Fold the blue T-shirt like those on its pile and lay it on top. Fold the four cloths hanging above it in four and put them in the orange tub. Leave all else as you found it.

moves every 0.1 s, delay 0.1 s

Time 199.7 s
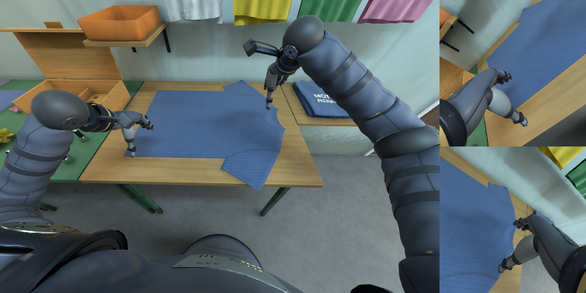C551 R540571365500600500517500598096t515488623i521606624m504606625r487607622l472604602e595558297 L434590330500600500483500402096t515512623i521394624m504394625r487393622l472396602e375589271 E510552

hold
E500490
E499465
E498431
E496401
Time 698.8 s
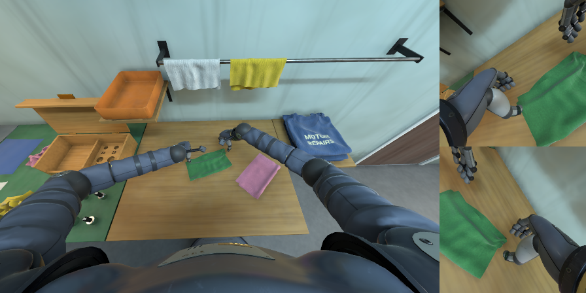C554 R506668369501600491447508585045t515517624i521577626m504577625r488578622l472580610e575604297 L457667355504600503518502402049t515485624i521421625m504421625r487420622l472419609e396595285 E497554

R496505475493511494500
R496508476493511495500
R496513480494509495500
R496518486495507496500
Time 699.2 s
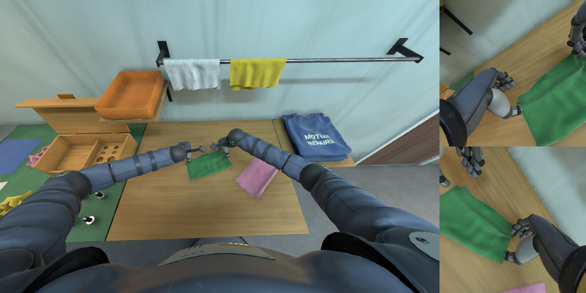C554 R504670359506598482461519590045t515517624i521577626m504577625r488578622l472580610e573606295 L457667355504600503518502402049t515485624i521421625m504421625r487420622l472419609e396595285 E497554

R497523494497504498500e489504500
R499524503
R498516514
R496506523
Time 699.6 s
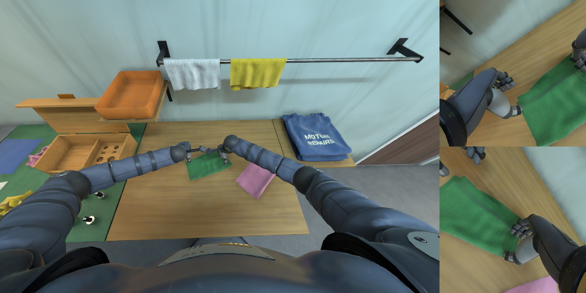C554 R503680356508597476468525591045t515517624i521577626m504577625r488578622l472580610e567608295 L457667355504600503518502402049t515485624i521421625m504421625r487420622l472419609e396595285 E497554

R495500527
R495499527
R496499527
R497499528
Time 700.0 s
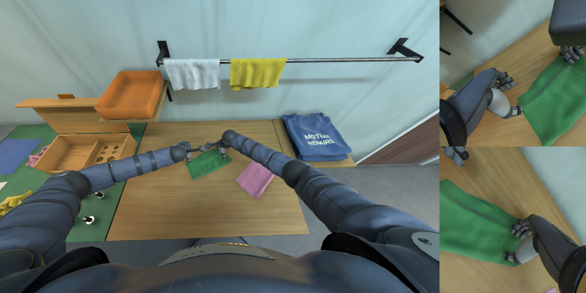C554 R502681366508597476468525591045t515517624i521577626m504577625r488578622l472580610e559605299 L457667355504600503518502402049t515485624i521421625m504421625r487420622l472419609e396595285 E497554

R498497526
R498494523
R501486516
R505479507l501499500
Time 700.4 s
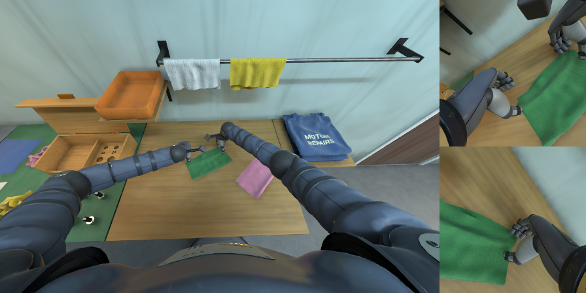C554 R500679377508597476468525591045t515517624i521577626m504577625r488578622l472580610e548599305 L457667355504600503518502402049t515485624i521421625m504421625r487420622l472419609e396595285 E497554

R513478500502500501500
R519481496503500501500
R524486493504500501500e541505493
R524489491505500502500m500499500r500499500
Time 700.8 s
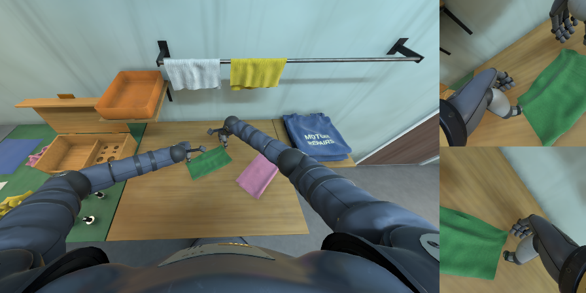C554 R505671379508597479468522592045t515517624i521577626m504577625r488578622l473579610e557599305 L457667355504600503518502402049t515485624i521421625m504421625r487420622l472419609e396595285 E497554

R524491490505500502500
R524491490505500502500
R525493490505500502500
R526494490505500502500
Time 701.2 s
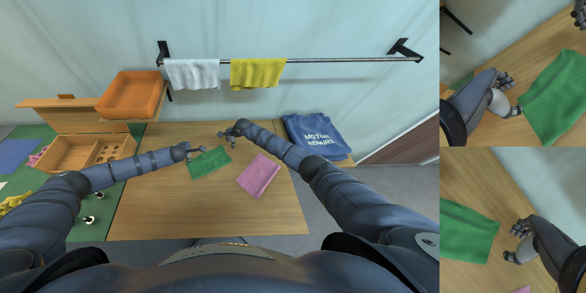C554 R515666375505599487467514593045t515517624i521577626m504577625r488577622l473579610e574601300 L457667355504600503518502402049t515485624i521421625m504421625r487420622l472419609e396595285 E497554

R525493490505500502500
R525493489505500502500
R525494489504500502500
R524493489504500502500
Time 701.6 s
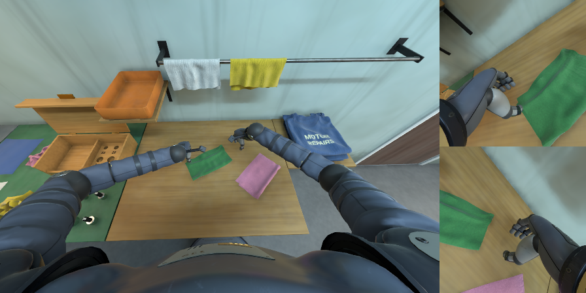C554 R526663371502600495467505594045t515517624i521577626m504577625r488577622l473579610e588602292 L457667355504600503518502402049t515485624i521421625m504421625r487420622l472419609e396595285 E497554

R524493489504500502500
R524493488504500502500e527493483
R524493488504500501500e527491483
R523492487504500501500
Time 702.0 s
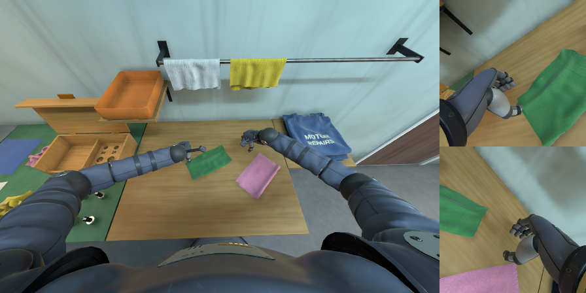C554 R537660366499600501467498594045t515517624i521577626m504577625r488577622l473579610e600600284 L457667355504600503518502402049t515485624i521421625m504421625r487420622l472419609e396595285 E497554

R523492487504500502500
R523493486504500502500
R523494486504500501500
R522494485503500501500
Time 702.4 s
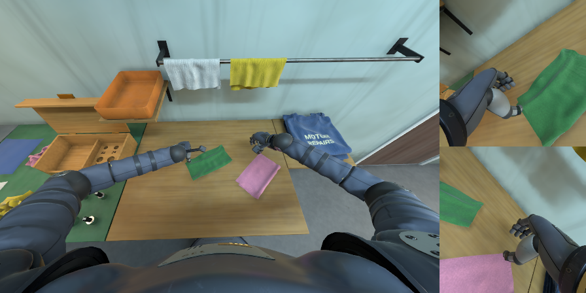C554 R547657361497600508467491594045t515517624i521577626m504577625r488577622l473579610e610597276 L457667355504600503518502402049t515485624i521421625m504421625r487420622l472419609e396595285 E497554

R522493485503500501500
R523494485503500501500
R523495484503500502500
R522494484503500502500
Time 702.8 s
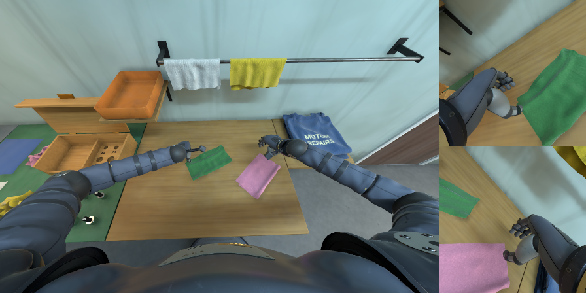C554 R558654354495599514467485593045t515517624i521577626m504577625r488577622l473579610e621589265 L457667355504600503518502402049t515485624i521421625m504421625r487420622l472419609e396595285 E497554

R519495485503500501500
R516496487
R512497490501500500500
R509498493501500501500
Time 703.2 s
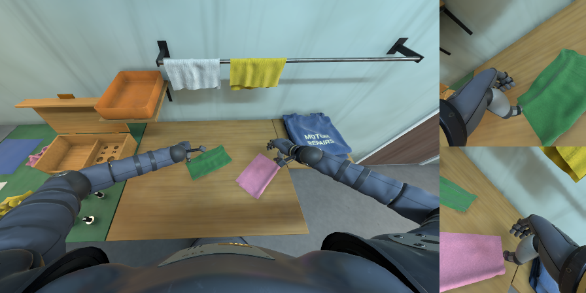C554 R565651348494598517467482593045t515517624i521577626m504577625r488577622l473579610e626583258 L457667356504600503518502402049t515485624i521421625m504421625r487420622l472419609e396595285 E497554

R505499496
hold
hold
hold
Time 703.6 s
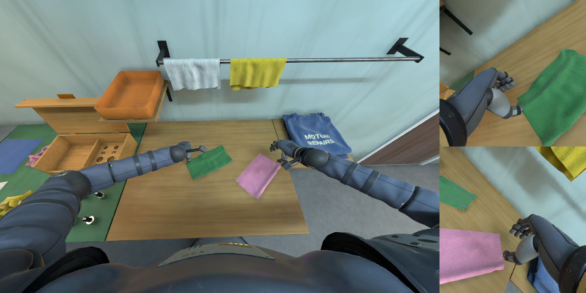C554 R567651346493598518467481593045t515517624i521577626m504577625r488577622l473579610e627582257 L457667355504600503518502402049t515485624i521421625m504421625r487420622l472419609e396595285 E497554

L503498501500503501500t500501500
L507497501500507501500
L512497502500512501500
L515497502499516501500i500499500m500499500l500499500
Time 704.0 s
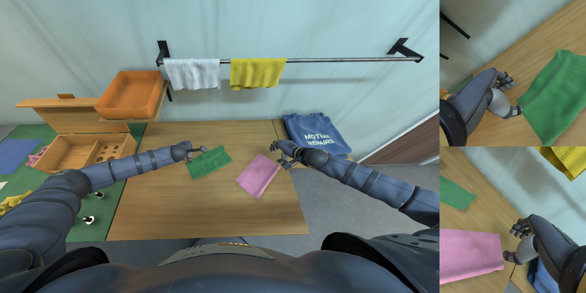C554 R567651346493598518467481593045t515517624i521577626m504577625r488577622l473579610e627582257 L460666356503600503508502400050t515486624i521421625m504421625r487420622l472419609e396594286 E497554

L517497503499517501500e503490510
L518497504500517501500
L519498505500517501500
L519499505500517501500r500499500
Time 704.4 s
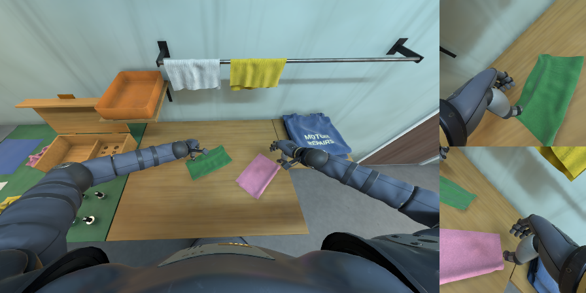C554 R567651346493598518467481593045t515517624i521577626m504577625r488577622l473579610e627582257 L466665357502600501485502401050t515486624i521420625m504420625r487420622l472418609e397592289 E497554

L520498505500517501500
L521499505499517501500
L521500506499517501500
L522500506499517500500t500501500i500499500m500499500l501499500
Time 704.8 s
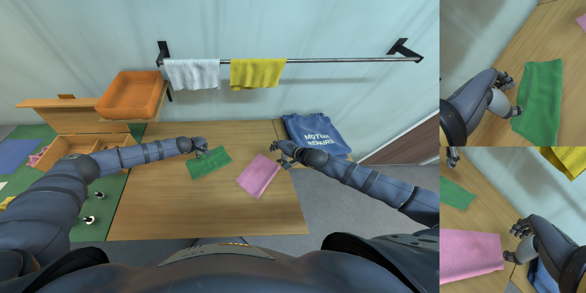C554 R567651346493598518467481593045t515517624i521577626m504577625r488577622l473579610e627582257 L476665360500600500458500409051t515486624i521420625m504420625r487419622l472418609e403588296 E497554

L523501506499517500500e517488517
L523502507500517501500e520488518
L524504508500517501500e524490517
L525506508499517500500e529491517
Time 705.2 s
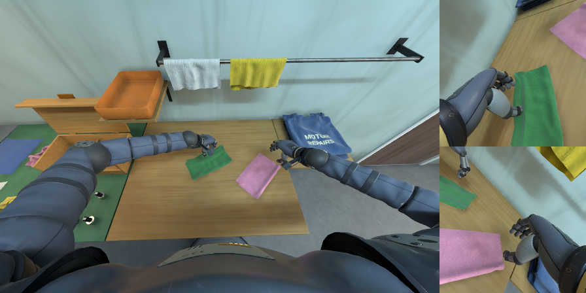C554 R567651346493598518467481593045t515517624i521577626m504577625r488577622l473579610e627582257 L485666362499600499438499421052t515487624i521419625m504419625r487419622l473417609e409584302 E497554

R500500500 L526508510499517500500
L527509511500516501500t500501500r500499500l500499500
L525509510500515501500
L522508508500514500500
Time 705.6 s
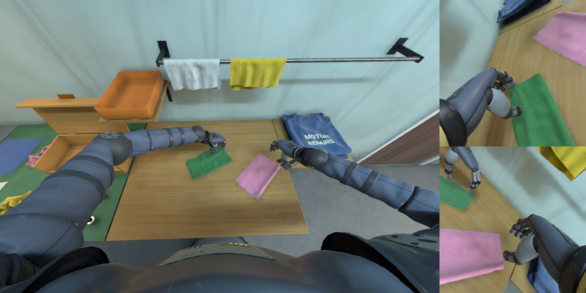C554 R567651346493598518467481593045t515517624i521577626m504577625r488577622l473579610e627582257 L498670367497600499420497441053t515487624i521419625m504419625r487419622l473416609e427583308 E497554

L517506506500510500500
L512505503500507500500
L506502502500504500500
hold
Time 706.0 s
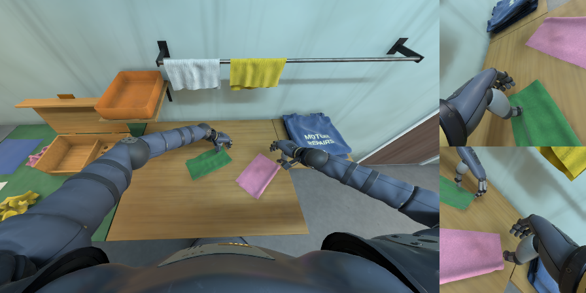C554 R567651346493598518467481593045t515517624i521577626m504577625r488577622l473579610e627582257 L503672369497600498413497450053t515487625i521419625m504419625r487418622l473416609e435587307 E497554

hold
L499500500
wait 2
L500503500
L500507499
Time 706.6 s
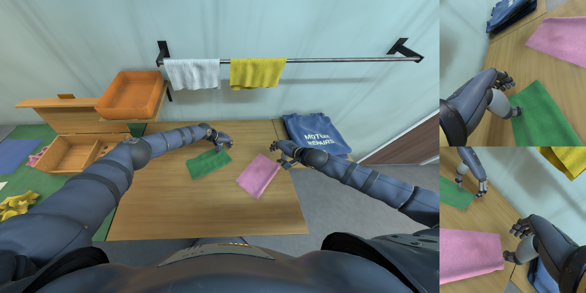C554 R567651346493598518467481593045t515517624i521577626m504577625r488577622l473579610e627582257 L503672369497600498413497450053t515487624i521419625m504419625r487418622l473416609e436588307 E497554

L501510499
L501513500
L501514500
L501514499
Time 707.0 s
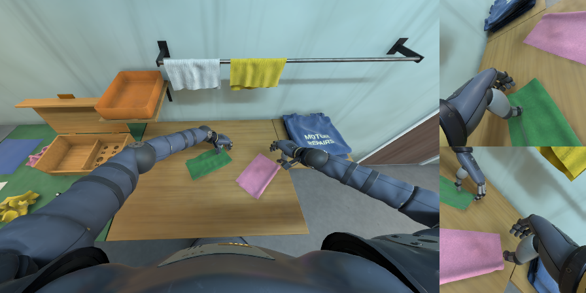C554 R567651346493598518467481593045t515517624i521577626m504577625r488577622l473579610e627582257 L504678369497600498413497450053t515487624i521419625m504419625r487418622l473416609e440591305 E497554

L500513500
L500511500
L500509500
L500506500
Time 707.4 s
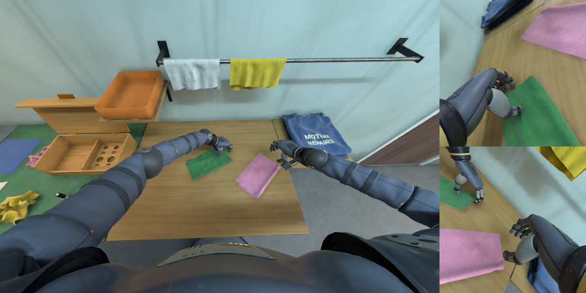C554 R567651346493598518467481593045t515517624i521577626m504577625r488577622l473579610e627582257 L504683369497600498413497450053t515487624i521419625m504419625r487418622l473416609e445594303 E497554

hold
Li500499500m500499500
hold
hold
L499501499t501497500i500502500m500501500r500502500l500502500
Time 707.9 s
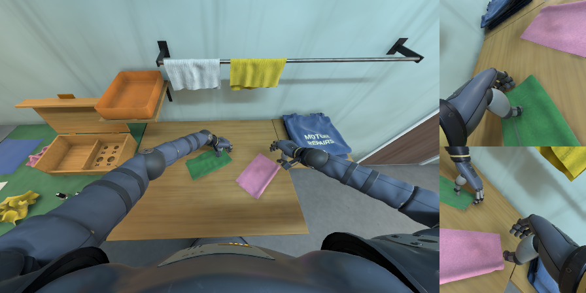C554 R567651346493598518467481593045t515517624i521577626m504577625r488577622l473579610e627582257 L504683369498600499413497450053t515487624i521419625m504419625r487418622l473416609e446595303 E497554

L498501499t501492499i500504500m500502500r500504500l500504500
L498501498t501486498i500507499m500504499
L497501498t501487498i500508499m500504499r500506500l500506500
L496501498t501485497i500510499m500506499r500506500l500506500
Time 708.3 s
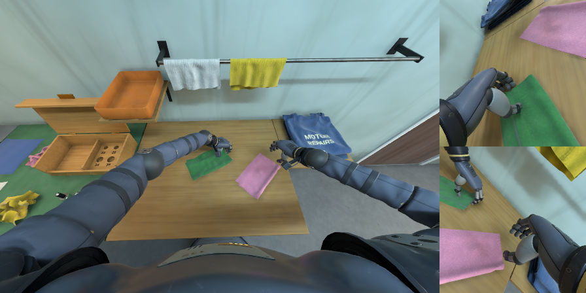C554 R567651346493598518467481593045t515517624i521577626m504577625r488577622l473579610e627582257 L503683369498600499413497450040t516477623i521423625m504422625r487422622l473420609e444595303 E497554

L497501499t500491499m500505500r500506500l500507500
L498501499t500492499i500507499m500506500r500505500l500505500
L498500499t500499500i500504500r500505500l500505500
L497500499t499511503i500497501m500501501r501500500l500499500
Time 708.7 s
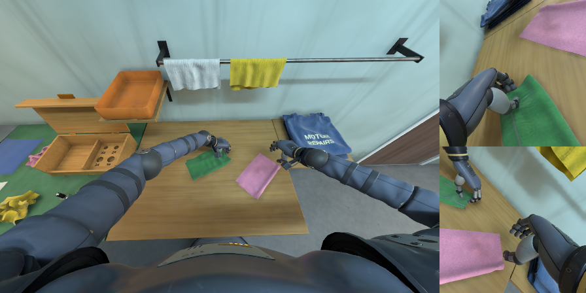C554 R567651346493598518467481593045t515517624i521577626m504577625r488577622l473579610e627582257 L502683368497600498413497450019t516465622i521433624m504429624r487430622l473428609e442595303 E497554

L498500499t499510503i500498502m500502501r501500500l500500499
L498500498t499504502i500498501m500499501r500503500l500503500
L497501498t500493499i500502500m500501500
Lt501485496i500507498m500503499r500504500l500504500
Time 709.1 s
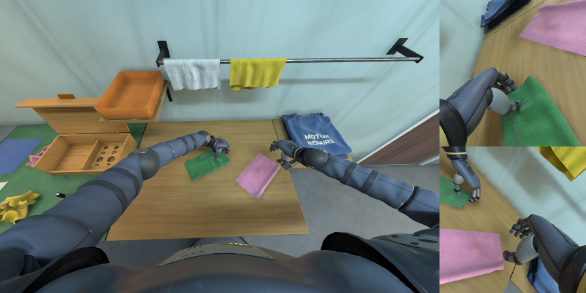C554 R567651346493598518467481593045t515517624i521577626m504577625r488577622l473579610e627582257 L501683368498600499413497450027t515472624i521431625m504429625r487433622l472431609e440595303 E497554

L498501499t501483495i500510498m500505499
L498501498t501487496r500502500l500502500
L498500498i500505499m500503499r500502500l500502500
L497500499t500496499i500503499m500503499r500503500l500503500
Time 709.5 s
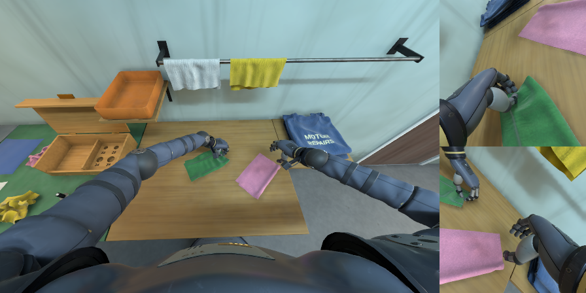C554 R567651346493598518467481593045t515517624i521577626m504577625r488577622l473579610e627582257 L501683367497600499413497450004t516456620i521440623m504434624r488435622l472433609e439595303 E497554

L497500499r500503500
L498500499t500497499i500503499m500502500l500502500
L498500499m500502500r500502500l500502500
L498500498t500497499
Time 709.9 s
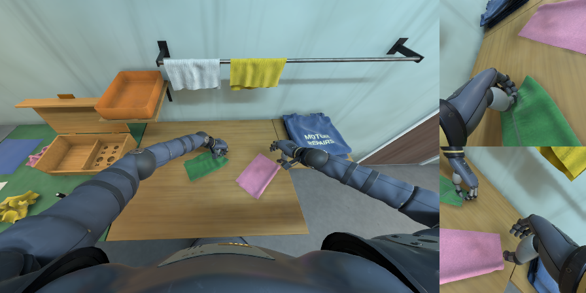C554 R567651346493598518467481593045t515517624i521577626m504577625r488577622l473579610e627582257 L500683367497600499413497450001t516454619i521440623m504436623r488438622l472436609e438595303 E497554

L498500498i500504499
L498500499m500501500r500501500
L498500499t500496499l500501500e498497502
Lm500502500
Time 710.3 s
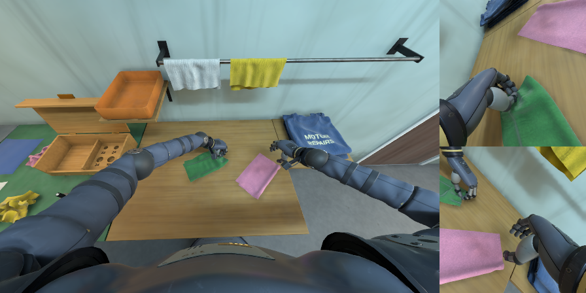C554 R567651346493598518467481593045t515517624i521577626m504577625r488577622l473579610e627582257 L499683366497600498413497450000t516454620i521441623m504437624r488439622l472437609e437595303 E497554

Li499505499r500501500
Lt500496499l500501500
Lt500495499r500501500
L499500500i500506499m500501500r500501500l500501500
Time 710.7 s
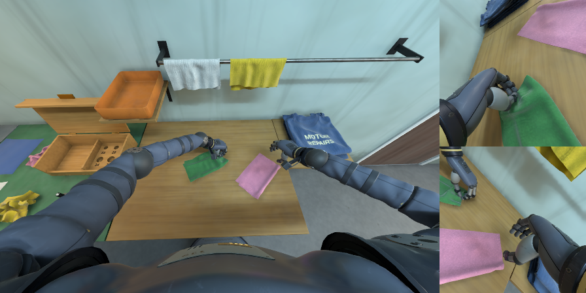C554 R567651346493598518467481593045t515517624i521577626m504577625r488577622l473579610e627582257 L499683366497600498413497450000t516454620i521441624m504439624r488440622l472438609e436594303 E497554

Lt501494498m500502500r500502500l500501500
Li500507498l500502500
Lt501493497i500508497m500503499r500502500
hold
hold
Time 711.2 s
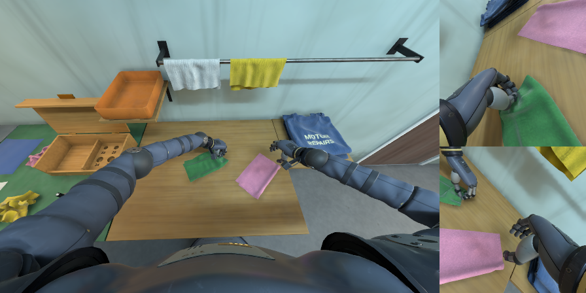C554 R567651346493598518467481593045t515517624i521577626m504577625r488577622l473579610e627582257 L498683366497600499413497450000t517454621i521441625m504440624r488443622l472441609e436594303 E497554

Lt500493497i499508498
Lm500501500
Ll500501500
Lt500492497m500502500r500501500
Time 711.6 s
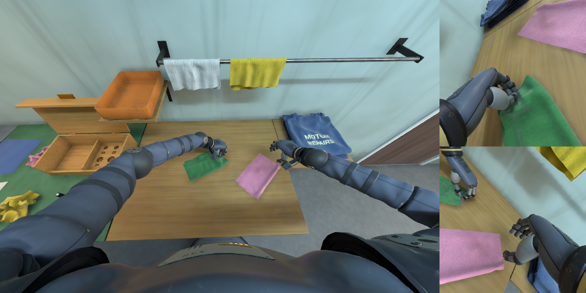C554 R567651346493598518467481593045t515517624i521577626m504577625r488577622l473579610e627582257 L499683366497600498413497450000t516454621i521441625m504441623r488443622l472441609e436594303 E497554

L499501500i500508497
hold
L499500500t501491497i500509497r500501500l501501500
L499496500501500499500
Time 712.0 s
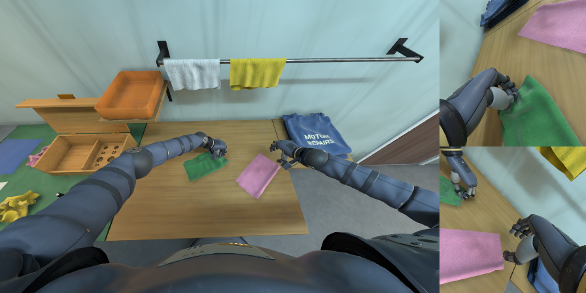C554 R567651346493598518467481593045t515517624i521577626m504577625r488577622l473579610e627582257 L498683366497600498413497450000t516454621i521441625m504442624r488444622l472442609e436594303 E497554

L498491499501500498500m500501500
L497485498502500496500t500491496i499510497m500502500r500501500l500501500
L495481497503500495500
L494481496503500494500
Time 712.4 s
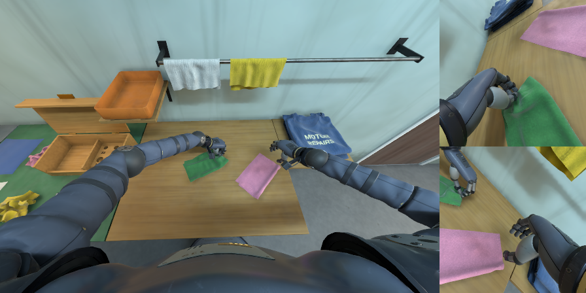C554 R567651346493598518467481593045t515517624i521577626m504577625r488577622l473579610e627582257 L497679366502600501413502450000t517453621i521440625m504444624r488445622l473443609e430592304 E497554

L493482496503500494500t501491496i499511496r500501500l500501500
L491483495503500494500
L489484494503500494500
L489487493503500494500e475495493
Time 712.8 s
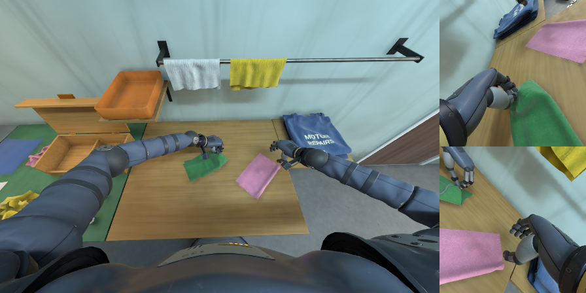C554 R567651346493598518467481593045t515517624i521577626m504577625r488577622l473579610e627582257 L494670364511599506414513451000t516453621i521441625m504444624r488446622l473444609e416589301 E497554

L491490494503500495500
L493492496502500497500
L495495497501500498500
hold
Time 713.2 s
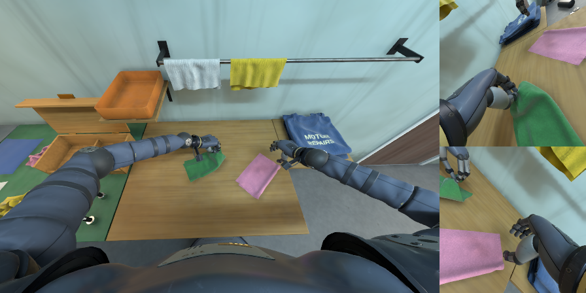C554 R567651346493598518467481593045t515517624i521577626m504577625r488577622l473579610e627582257 L491667362516598510415519451000t516453621i521440626m504444624r488446622l473444609e410588300 E497554

hold
hold
L504502500499501501500
L508503502499501502500
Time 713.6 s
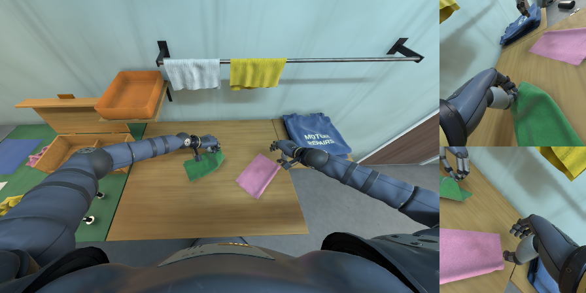C554 R567651346493598518467481593045t515517624i521577626m504577625r488577622l473579610e627582257 L491666362517598510415519451000t516453621i521440626m504444624r488446622l473444609e409588299 E497554

L513505504498500503500
L517508505497500504500
L518509505498500504500
L517510505498500504500
